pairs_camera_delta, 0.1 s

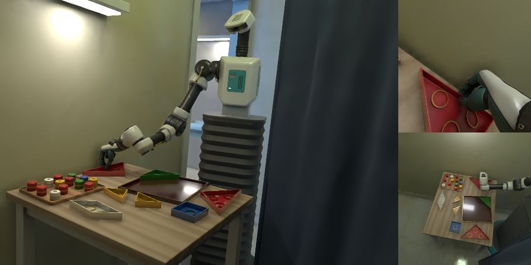R -440 157 1385, -28 93 24, -83 -36 42, 0, tips 15 37 125, 24 53 126, 7 52 126, -10 40 66, -21 39 60. Base. Camera 1206, 9 -99 -14

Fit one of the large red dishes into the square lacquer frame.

position x=+0 y=+0 z=+0 grip=-1 thumb thumb_x=+2 thumb_y=+19 thumb_z=-8 index index_x=-2 index_y=-7 index_z=-3 middle middle_x=-1 middle_y=-10 middle_z=-5 ring ring_x=+0 ring_y=+0 ring_z=-3 little little_x=+1 little_y=+0 little_z=-3 | base forward=+0 left=+0 turn_left=+0.0
